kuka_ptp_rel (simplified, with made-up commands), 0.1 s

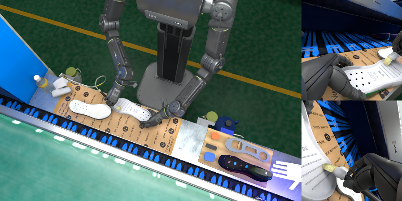R joints 0 25 -40 100 -32 -63 44, 450 -194 73, 20 -41 -89, 98 10 18, 9, tips 14 24 105, 18 48 105, 2 45 105, -10 42 102, -23 43 91. L joints 8 11 -29 67 80 -31 -18, 449 3 26, -14 -75 -65, -98 18 -1, 69, tips 13 2 105, 18 -80 105, 4 -81 105, -10 -80 102, -23 -79 90. Torso joints 854. Base. Camera 781 188 1252, -33 -14 -93, -34 94 -2

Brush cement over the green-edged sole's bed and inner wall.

R: PTP_REL {A1 -0.26, A2 -1.20, A3 -0.17, A4 -0.36, A5 -1.44, A6 -0.25, A7 1.15}
R: GRIP(0.0)
R: SET_index({index_x -0.4, index_y -1.0, index_z -0.6})
R: SET_ring({ring_x -0.3, ring_y 1.0, ring_z 0.4})
L: GRIP(54.1)
L: SET_thumb({thumb_x 0.0, thumb_y -2.0, thumb_z 0.0})
L: SET_index({index_x 0.0, index_y 1.0, index_z 0.1})
L: SET_middle({middle_x 0.0, middle_y 1.1, middle_z -0.1})
L: SET_ring({ring_x -0.1, ring_y 1.0, ring_z 0.7})
